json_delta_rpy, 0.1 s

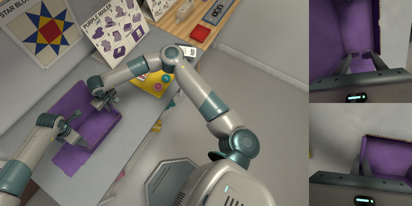R 660 -96 27, 2 0 -100, -6 100 0, 9. L 639 122 81, 1 0 -100, -100 -6 -1, 73. Base. Camera 249 42 911, 24 -33 -91, -79 -62 1

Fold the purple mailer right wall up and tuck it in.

{"right": {"position": {"x": 0.4, "y": 0.1, "z": 0.7}, "grip": 0.00}, "left": {"position": {"x": 0.2, "y": 2.2, "z": 13.7}, "rotation": {"roll": 0.0, "pitch": 0.0, "yaw": -1.5}, "grip": 0.26}}
